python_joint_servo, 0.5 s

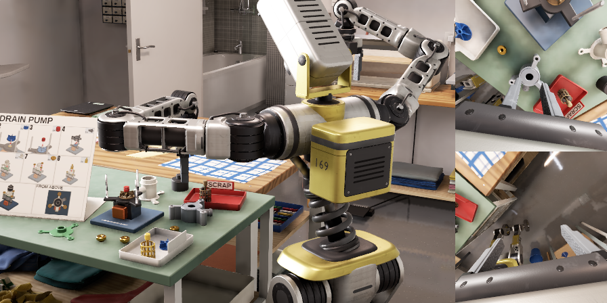R joints 145 63 -113 95 -63 114 -146, 370 -350 359, 0 0 -100, 0 -100 0, 110. L joints 90 51 -86 116 -89 93 129, 394 187 130, 1 0 -100, 90 -43 1, 36. Torso joints 445. Base. Camera -1167 1028 704, 81 -51 -27, -53 -85 0
right.servo_j([2.531, 1.091, -1.967, 1.659, -1.096, 1.998, -2.556])
right.gripper.move(0.110)
left.servo_j([1.571, 0.883, -1.504, 2.020, -1.547, 1.627, 2.260])
left.gripper.move(0.036)
torso.move(0.445)
base.move(0.000, 0.000, 0.000)

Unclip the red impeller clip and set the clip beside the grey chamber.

right.servo_j([2.532, 1.089, -1.966, 1.655, -1.094, 2.001, -2.557])
left.servo_j([1.668, 1.007, -1.494, 1.763, -1.491, 1.715, 1.886])
torso.move(0.444)
